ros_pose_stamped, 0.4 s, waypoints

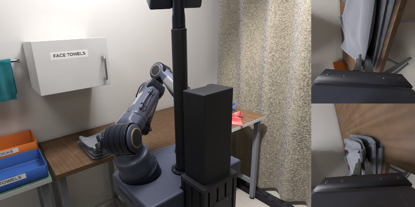R 549 -61 58, 83 1 -56, -56 -1 -83, 8. L 545 119 56, 82 1 -57, -57 -1 -82, 8. Base. Camera -656 548 665, 79 -55 -28, -58 -81 -6
right_pose: {position: {x: 0.5489, y: -0.0611, z: 0.0576}, orientation: {x: -0.629, y: 0.620, z: -0.329, w: 0.334}}
right_gripper: {position: 0.0079}
left_pose: {position: {x: 0.5446, y: 0.1185, z: 0.0562}, orientation: {x: -0.631, y: 0.622, z: -0.326, w: 0.330}}
left_gripper: {position: 0.0079}
base: {forward: 0.0000, left: 0.0000, turn_left: 0.000}

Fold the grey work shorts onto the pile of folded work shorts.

right_pose: {position: {x: 0.5518, y: -0.0611, z: 0.0636}, orientation: {x: -0.628, y: 0.620, z: -0.329, w: 0.337}}
right_gripper: {position: 0.0291}
left_pose: {position: {x: 0.5476, y: 0.1183, z: 0.0623}, orientation: {x: -0.631, y: 0.623, z: -0.325, w: 0.329}}
left_gripper: {position: 0.0299}
base: {forward: -0.0001, left: 0.0001, turn_left: 0.000}
